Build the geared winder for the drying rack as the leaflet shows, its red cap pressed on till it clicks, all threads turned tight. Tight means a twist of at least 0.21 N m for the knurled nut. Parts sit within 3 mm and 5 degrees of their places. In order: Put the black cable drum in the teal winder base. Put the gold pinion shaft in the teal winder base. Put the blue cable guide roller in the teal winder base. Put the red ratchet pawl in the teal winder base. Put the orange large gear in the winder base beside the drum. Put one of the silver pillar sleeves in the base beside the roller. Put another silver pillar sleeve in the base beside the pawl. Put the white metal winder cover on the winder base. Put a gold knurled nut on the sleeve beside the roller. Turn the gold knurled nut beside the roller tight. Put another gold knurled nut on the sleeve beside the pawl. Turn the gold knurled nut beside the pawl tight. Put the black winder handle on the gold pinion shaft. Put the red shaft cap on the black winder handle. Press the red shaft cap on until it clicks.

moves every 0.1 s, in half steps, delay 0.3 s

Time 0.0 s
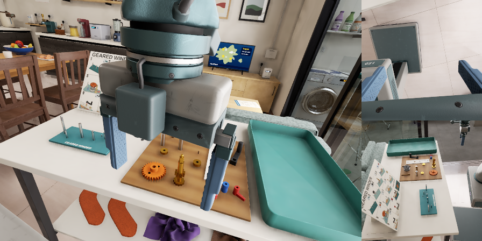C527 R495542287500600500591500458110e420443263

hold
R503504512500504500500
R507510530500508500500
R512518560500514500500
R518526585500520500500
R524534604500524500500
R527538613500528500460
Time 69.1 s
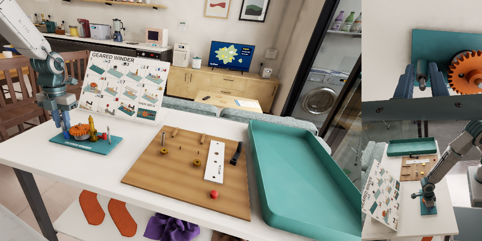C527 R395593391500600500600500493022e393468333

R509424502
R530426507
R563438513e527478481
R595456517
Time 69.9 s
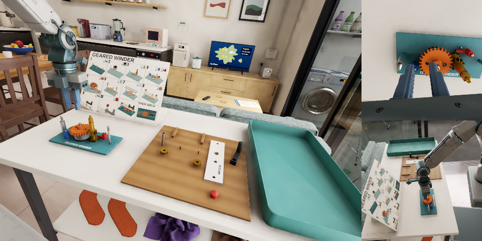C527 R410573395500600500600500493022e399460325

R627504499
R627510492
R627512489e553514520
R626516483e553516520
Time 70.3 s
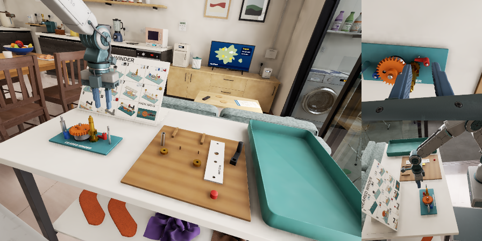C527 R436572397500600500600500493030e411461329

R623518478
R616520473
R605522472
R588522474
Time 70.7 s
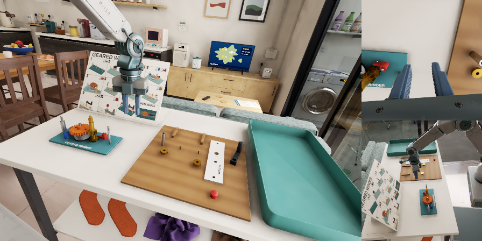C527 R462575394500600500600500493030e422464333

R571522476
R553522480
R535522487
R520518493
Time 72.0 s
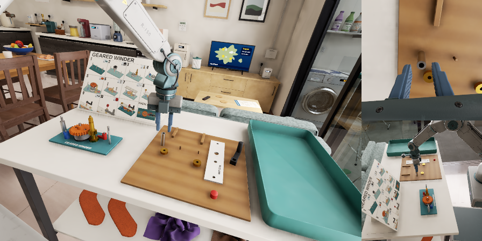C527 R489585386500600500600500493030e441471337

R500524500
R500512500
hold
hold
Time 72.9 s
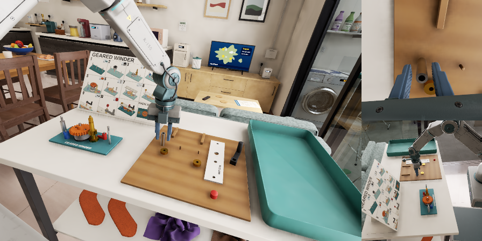C527 R489594386500600500600500493027e443475341

hold
R500480500e488492496
R496460499
R477444497
R452444494
R422444490
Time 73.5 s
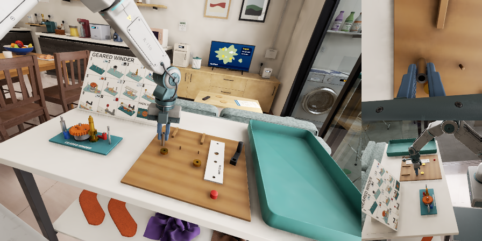C527 R489593386500600500600500493015e442475341

R397446489
R386452488
R386460488
R394470487500502500500
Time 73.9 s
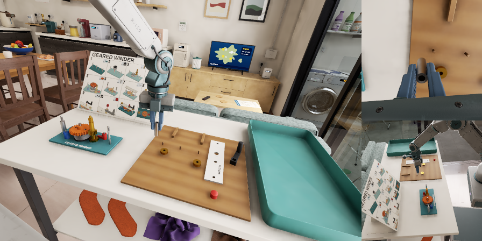C527 R480581385500600500600500493015e434466334

R403478489
R419488491
R435496493499500502500
R455506496e478498496
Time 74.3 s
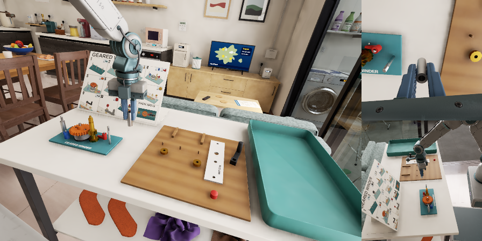C527 R457573383501600500600500492015e422457324

R472512497
R487512497
hold
hold
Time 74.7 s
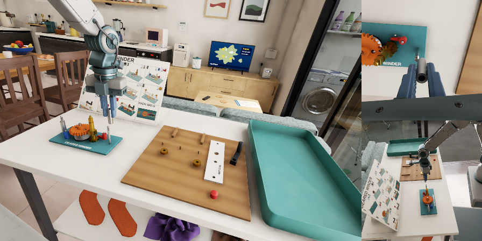C527 R443571381500600500600500492015e416455320

hold
hold
R500500500
R500502500
R500504500
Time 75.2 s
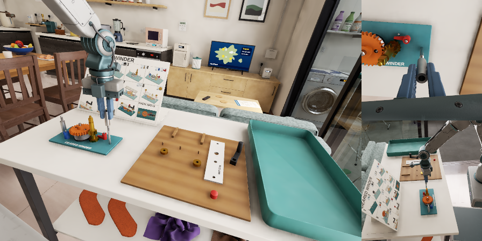C527 R441573381500600500600500492015e415455321

R500506500
R500506500
R500508500
R500510500
R500510500
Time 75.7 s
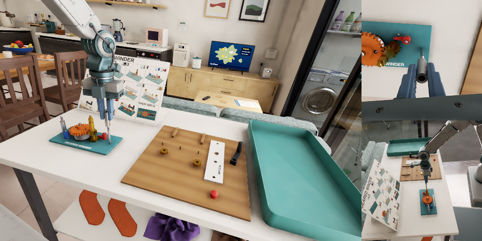C527 R441574381500600500600500492015e415455321

R500510500
R500510500
R500510500
R500510500
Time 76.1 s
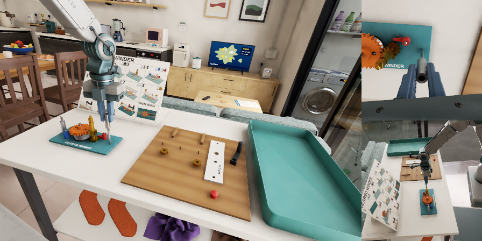C527 R441576381500600500600500492015e415456322

R500508500
R500508500
R500510500
R501512498
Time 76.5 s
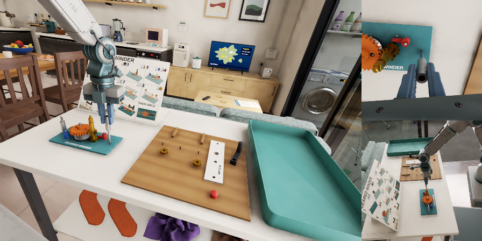C527 R441578381500600500600500492015e415457324

R500500500
hold
hold
hold
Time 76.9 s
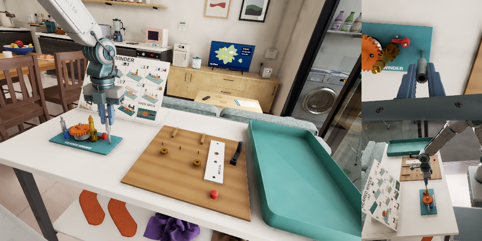C527 R441579381500600500600500492016e415457324

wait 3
R501500498
R500500497
hold
R500500500
R502500501
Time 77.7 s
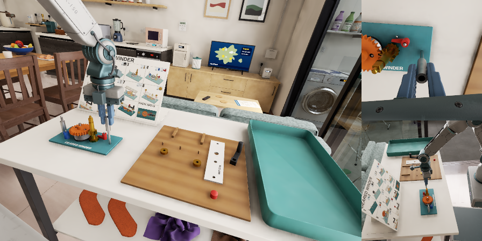C527 R441579381500600500600500492015e415457324

hold
R499500502
R497502500
R498502499
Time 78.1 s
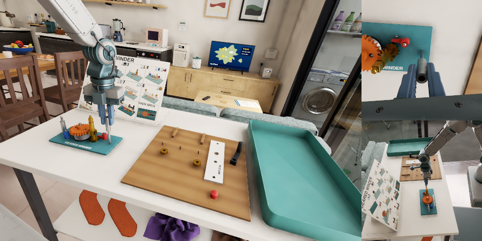C527 R442579381500600500600500492015e415457324

hold
hold
hold
R500504500
R500508500
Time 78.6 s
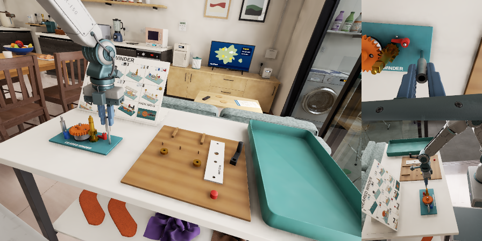C527 R441579381500600500600500492015e415457324

hold
hold
hold
R500514500
R500528500
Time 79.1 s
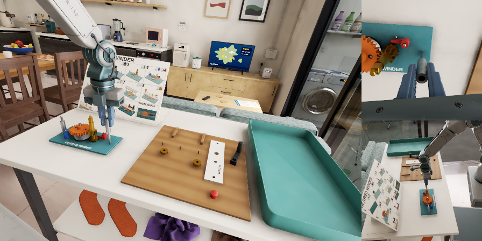C527 R441580381500600500600500492015e415458325

R500538500
R501540498
R501538498
R500534500
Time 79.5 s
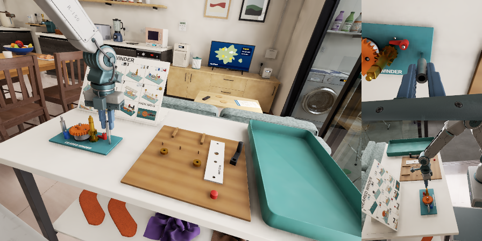C527 R441584381500600500600500492015e416459327

R500526500
R500518500
R500508500
hold
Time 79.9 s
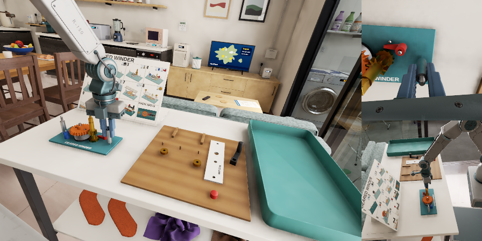C527 R441592380500600500600500492015e417463332

hold
R500500500500500500510
R500500500500500500507
hold
hold
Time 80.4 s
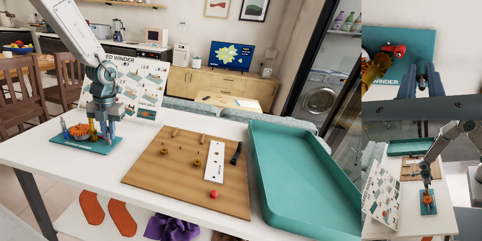C527 R441593380500600500600500492015e417464333

R500488500
R500464500
R503438500
R508424499
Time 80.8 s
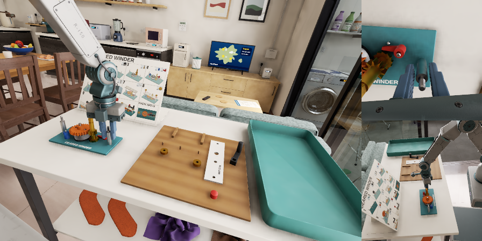C527 R441593380500600500600500492022e417464333

R532428494500502500500
R566444490500504500500
R598464484500506500500
R619480480500506500500e543502503
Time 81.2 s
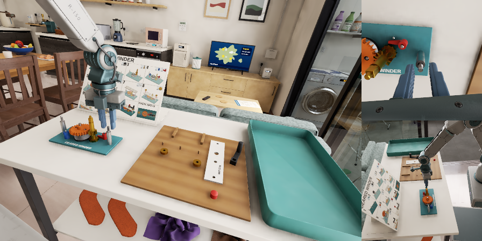C527 R442580381500600500600500492022e416459326

R625494478500506500540e547512514
R625504478500506500540
R627510479500506500534
R627514479500506500500
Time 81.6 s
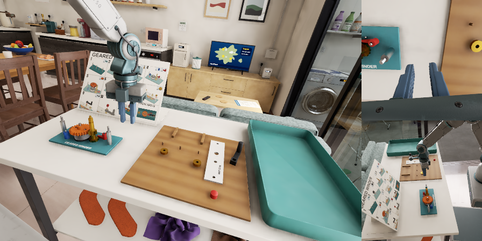C527 R463573377500600500599500488023e423456323

R625518478500506500500
R625520478500506500500
R625524478500506497500
R624526479500506497500
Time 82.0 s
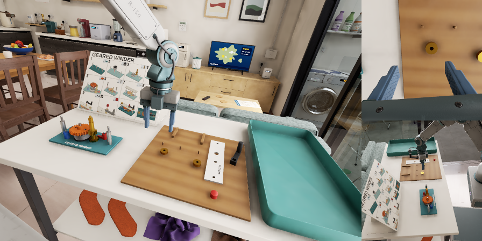C527 R489576373499600500599501484070e436461327

R615528482500506500500e571552519
R606530483500506500500
R591530484501506498500
R575528487
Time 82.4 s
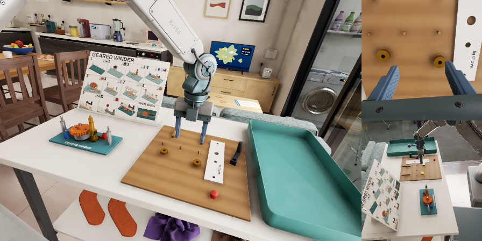C527 R515581369500600500598500479070e452470331

R556526490501502498500
R536524495500502500500
R520518497
hold
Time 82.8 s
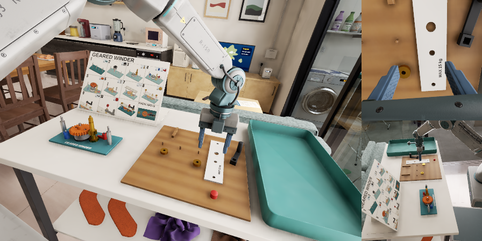C527 R533587366500600500597500476070e465480333

hold
hold
hold
R500516500
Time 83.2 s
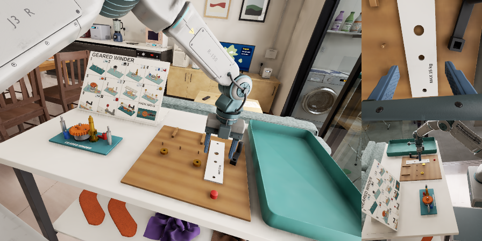C527 R537590365499600500597501475070e469484334

R500530500
R498542499
R498540499
R500532500
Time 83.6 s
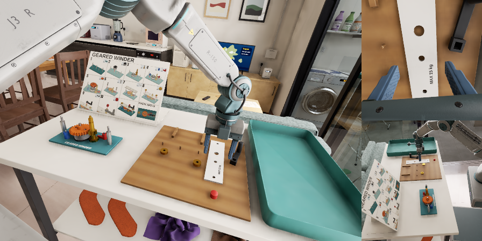C527 R536592365500600500597500475070e469485334

R500522500
R500512500
hold
hold
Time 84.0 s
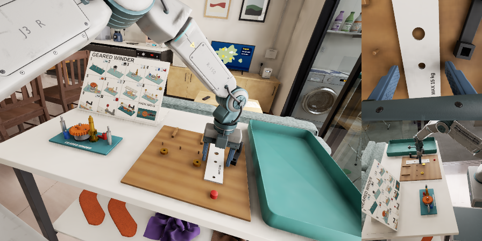C527 R536599365499600500597501475070e472488335

R500500500500500500475
hold
hold
hold
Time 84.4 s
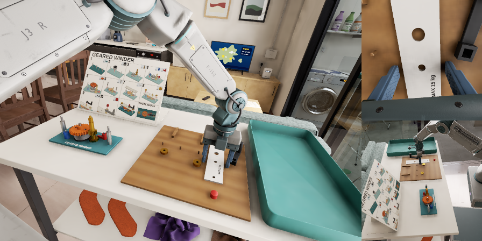C527 R536600365500600500597501475066e472489335

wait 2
R492478501500502500500
R480456503500506500500
R450438510501518498500
R421436515500530500500e424440504
R395440523500538500500e406438508
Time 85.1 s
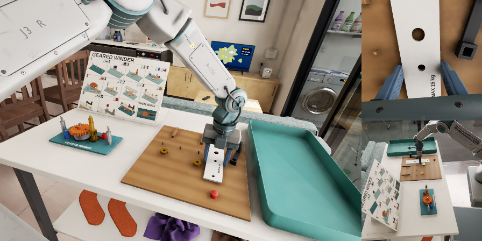C527 R535598366500600500597500474056e471488335

R383446524499542502500
R377456522500544500500
R375460522500544500500
R373464524499544502500
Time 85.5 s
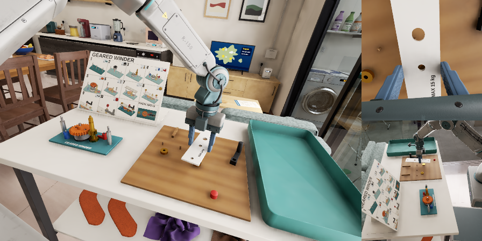C527 R518586369500600500589500454056e457477336

R373468524499546502500
R373472524500546500500e405472483
R372472526500546500500e407476480
R372474526500546500500e411480478
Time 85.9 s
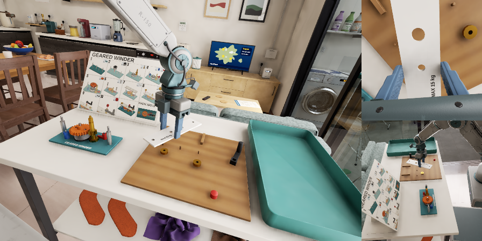C527 R492577373500600500570500428056e437466334

R373478524500546500500e417482474
R371482524502546501500e419488474
R371484524502548501500
R371486524499548502500
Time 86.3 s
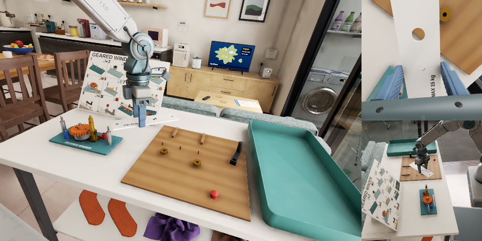C527 R466572378501600500542500409056e418461329

R373490524499546502500
R382496523500542500500
R394500520500538500500
R412504516500532500500
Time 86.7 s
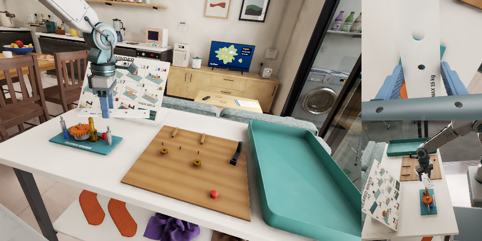C527 R439569383500600500510500400056e401459324

R429510514500526500500
R450516510502518501500e463516502
R470518507502512501500e475516506
R488514503500506500500
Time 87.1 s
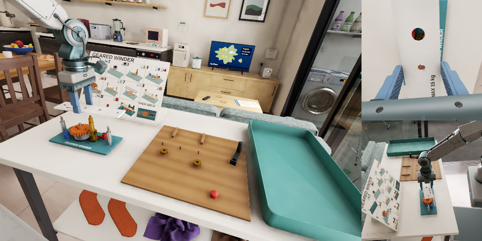C527 R418570387501600500484500401056e389461321

hold
hold
hold
hold
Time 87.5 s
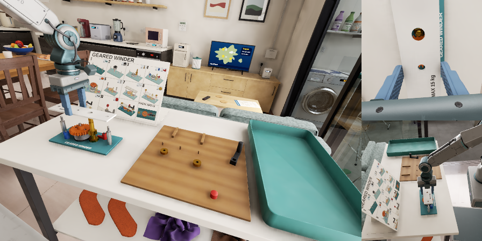C527 R413573388500600500477500403056e384464321

hold
R500500500
R500502500
R500504500
R500504500
R501506498
R501508498
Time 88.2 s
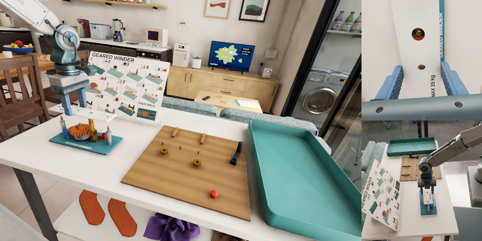C527 R413573388500600500477500403056e384464322

R500510500
R500510500
R500510500
R500510500
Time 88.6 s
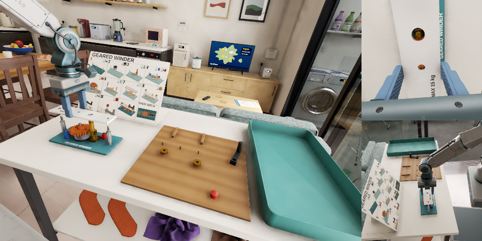C527 R413575388500600500477500403056e384464323

R500510500
R500510500
R501510498
R501510498
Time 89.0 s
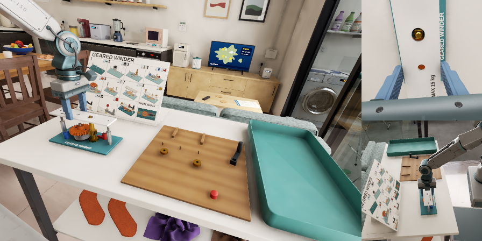C527 R413577388500600500477500403056e383465324

R500510500
R500510500
R500510500
R501510498
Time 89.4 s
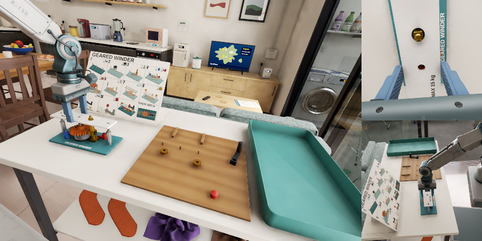C527 R413580388500600500477500403056e383466325

R501510498
R500510500
R500510500
R500510500
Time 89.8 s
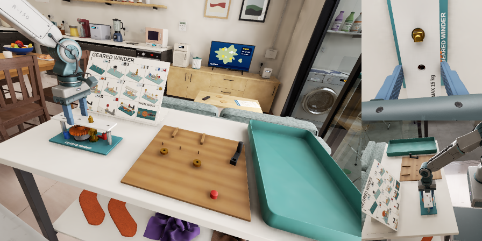C527 R413582388500600500477500403056e383467326

R500510500
R500510500
R500510500
R500510500
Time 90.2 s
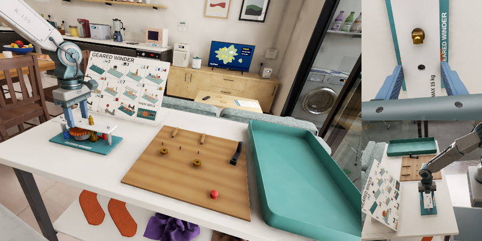C527 R413584388500600500477500403056e383468328

R500506500
hold
R500500500500500500500
hold
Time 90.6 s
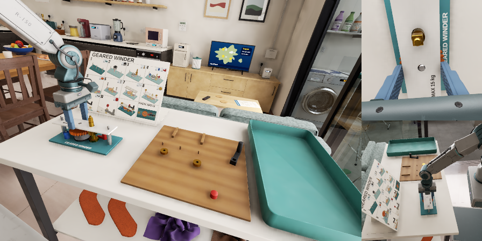C527 R413586388501600500477500403056e383469329

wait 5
R500502500
R500504500
hold
hold
hold
hold
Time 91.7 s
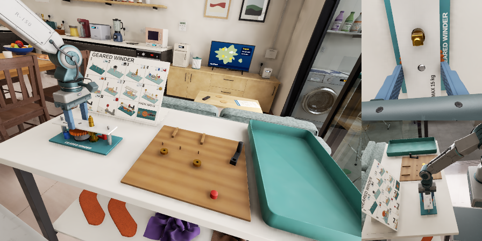C527 R413586388501600500477500403056e383469329

R498506499
R500506500
hold
hold
R500508500
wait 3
R498510499
hold
R500510500
R500508500
R500506500
hold
hold
R500502500
R500498500
hold
hold
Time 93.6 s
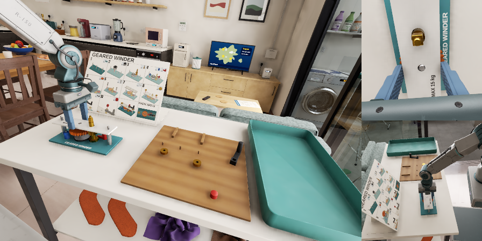C527 R413586388501600500477500403056e383469329

R500500500502500501500
R500504500502500504500
R501504498
hold
R501506498
